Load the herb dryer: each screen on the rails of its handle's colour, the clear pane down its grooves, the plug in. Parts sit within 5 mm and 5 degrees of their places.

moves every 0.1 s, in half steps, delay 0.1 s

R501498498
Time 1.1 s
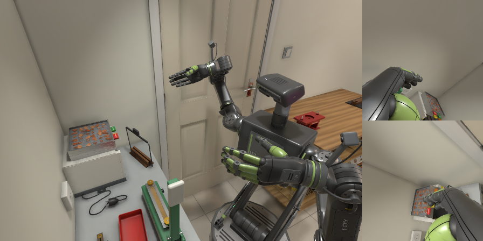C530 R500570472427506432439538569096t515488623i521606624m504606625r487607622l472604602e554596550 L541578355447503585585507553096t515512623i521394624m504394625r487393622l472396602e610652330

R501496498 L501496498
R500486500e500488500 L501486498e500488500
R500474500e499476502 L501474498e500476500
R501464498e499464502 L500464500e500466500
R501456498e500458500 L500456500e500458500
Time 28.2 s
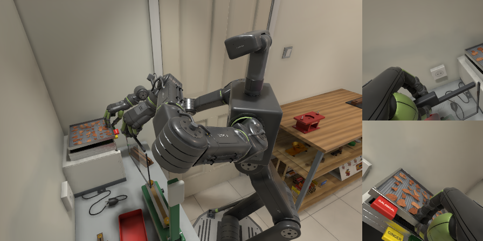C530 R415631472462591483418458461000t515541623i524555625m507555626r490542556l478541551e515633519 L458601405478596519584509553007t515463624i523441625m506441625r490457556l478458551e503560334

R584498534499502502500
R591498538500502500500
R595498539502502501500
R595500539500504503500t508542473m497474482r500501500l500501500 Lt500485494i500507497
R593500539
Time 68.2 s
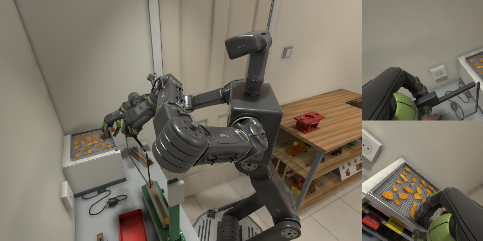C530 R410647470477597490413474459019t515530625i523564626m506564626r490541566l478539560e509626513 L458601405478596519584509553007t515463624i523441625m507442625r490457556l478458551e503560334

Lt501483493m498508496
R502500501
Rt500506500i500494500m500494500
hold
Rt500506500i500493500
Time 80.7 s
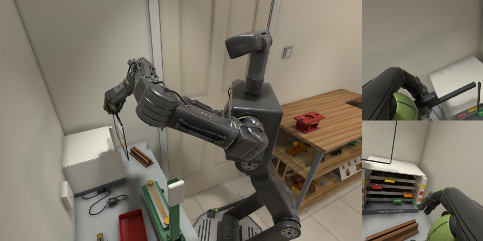C530 R469652504465583456406468514055t515512624i524582625m506582625r490540566l479539560e573660534 L430596443481596519588508546007t515463624i523441625m506442625r490457556l478458551e487556372

R561462518483500477500 L453498565499504502500
R545472512487500484500 L453498565
R529480509491500489500 L454498563500502500500
R516490503 L459502554500502500500
R504494498500500497500 L465506547
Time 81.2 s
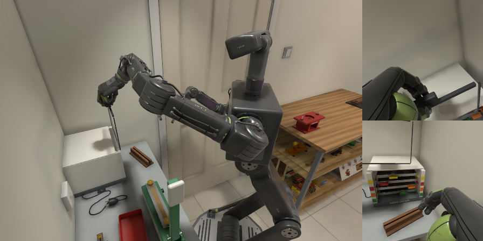C530 R480646507475581447403481517055t515512624i524582625m506582625r490540566l479539560e577656540 L418597461483597518590508543007t515463624i523441625m506442625r490457556l478458551e485560394

L475508539
L481506531
L488506524
L490506518
L495502509
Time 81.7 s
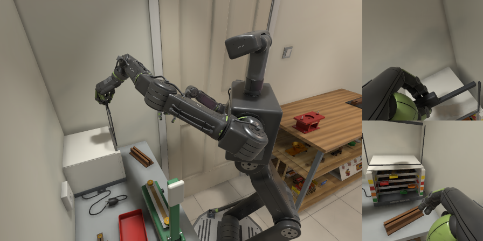C530 R480646507475581447403482517055t515512624i524582625m506582625r490540566l479539560e576656540 L412600470482597518590508543007t515463624i523441625m506442625r490457556l478458551e486566408

hold
hold
hold
hold
hold
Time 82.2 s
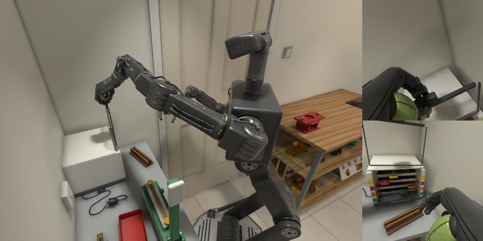C530 R480646507475581447403482517055t515512624i524582625m506582625r490540566l479539560e576656540 L412600471482597518590509543007t515463624i523441625m506442625r490457556l478458551e486566408

R503498497 L504496493
hold
hold
hold
hold
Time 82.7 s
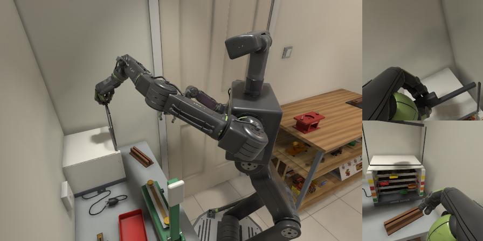C530 R480646507475581447403482517055t515512624i524582625m506582625r490540566l479539560e576656540 L412600470482597518590509543007t515463624i523441625m506442625r490457556l478458551e486566407

L502504494e493514499
L502512491498500499500e491520495
L503516490e491520495
L504514493e493518496
L503516497e493520499
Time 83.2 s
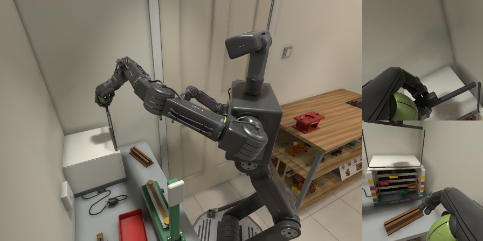C530 R480646507476581447403482517055t515512624i524582625m506582625r490540566l479539560e576656540 L412603469483597518590508543007t515463624i523441625m506442625r490457556l478458551e484569406

R503496497 L500516500
L496512505
L492504506
L493498502
L496498499
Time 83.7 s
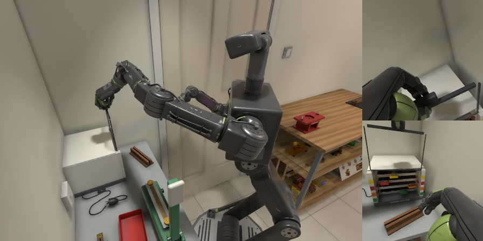C530 R480646507476581447403482517055t515512624i524582625m506582625r490540566l479539560e577656540 L410606471483597517590508543007t515463624i523441625m506442625r490457556l478458551e484572408

L501498496
L507496498
L507496498
L505498497
hold
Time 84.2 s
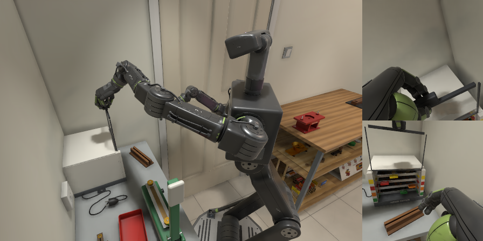C530 R480646507475581447403482517055t515512624i524582625m506582625r490540566l479539560e577656540 L410607471483597517590508543007t515463624i523441625m506442625r490457556l478458551e484572408

hold
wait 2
L504496495503500500500
L504500495t502483494i498509497m500509495
L505506494
L506510492502500501500
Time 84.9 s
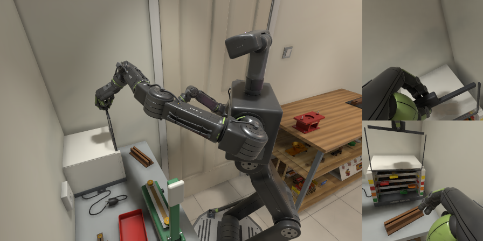C530 R480646507475581447403482517055t515512624i524582625m506582625r490540566l479539560e577656540 L411608471483597519590508543007t515464624i523442625m506442625r490457556l478458551e483573407

L505510491503500503500
hold
hold
hold
hold
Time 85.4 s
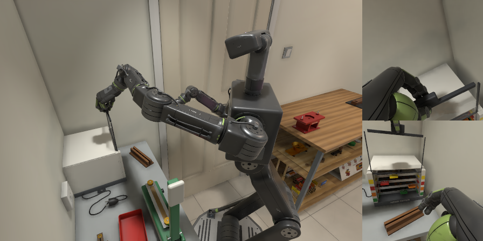C530 R480646507475581447403482517055t515512624i524582625m506582625r490540566l479539560e577656540 L411609470482596520590508543007t515464624i523442625m506442625r490457556l478458551e482574404

hold
L502508494502500501500
L502520491504500501500
L505528488504502501500
L505530488504502501500
L503536490504500501500
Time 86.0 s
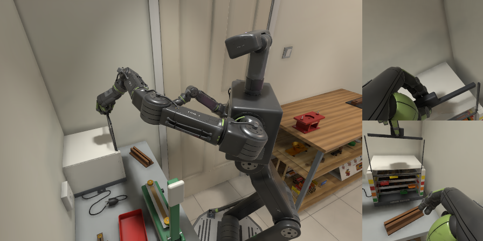C530 R480646507476581447403482517055t515512624i524582625m506582625r490540566l479539560e577656540 L411615468481596523590508543007t515464624i523442625m506442625r490457556l478458551e480576400

L504542495
L503554497
L503562497
L503568497
L503566497
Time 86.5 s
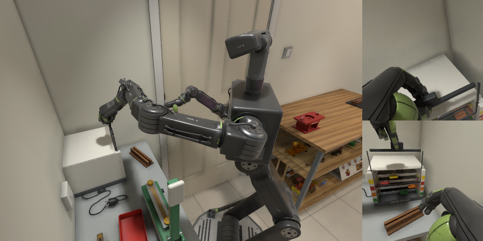C530 R480646507475581447403482517055t515512624i524582625m506582625r490540566l479539560e577656540 L411631468481595524590507543007t515464624i523442625m506442625r490457556l478458551e478585398

L501562496
L501556496
L503544497
L503530497
L503520497
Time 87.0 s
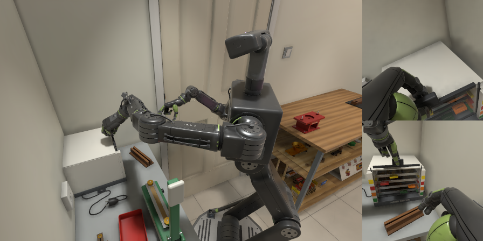C530 R480646507475581447403482517055t515512624i524582625m506582625r490540566l479539560e577656540 L411645468481595524590507543007t515464624i523442625m506442625r490457556l478458551e477593398

L503516497t501487496i499506498m500506498
L503508497t500495498i500502499m500502499
Lt500501500i500499500m500499500
Lt500503500i500497500m500497500
Lt500505500i500495500m500495500
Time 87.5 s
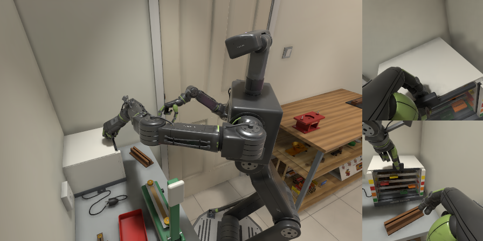C530 R480646507475581447403482517055t515512624i524582625m506582625r490540566l479539560e577656540 L411648468481595524590507543010t515465624i523441625m506441625r490457556l478458551e478595398

Lt500510500i500491500m500490500r500502503l500502504
Lt500508500i501493500m500489500r500503504l500501503
Lm499490501r500501505l501502506
Lm499493501r500501503
Ll500500503
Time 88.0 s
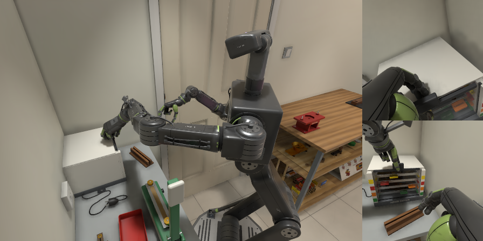C530 R480646507475581447403482517055t515512624i524582625m506582625r490540566l479539560e577656540 L411648468481595524590507543029t515475624i523432625m506429624r490459561l478460555e478595398

Lm500498501r500500502l500500502
Lm500500501r500500502l500500502
Lm501501501r500500502
Lm501502501r500500502
Lr500500502l501500501
L501496498t500506500i500494500m500496500r500500502
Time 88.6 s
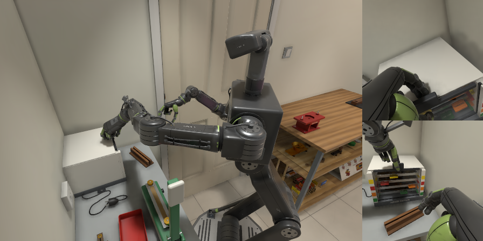C530 R480646507475581447403482517055t515512624i524582625m506582625r490540566l479539560e577656540 L411648468481595524590507543030t515475624i524432625m507429626r490460564l478461559e478595398

Re499500502 L501486498m500494500e500488500
L503470497e501478498
L503452497m500499500
L504438495500500503500t500506500i500494500m500496499
L508422491497502510500t500515500i500485500m500487499
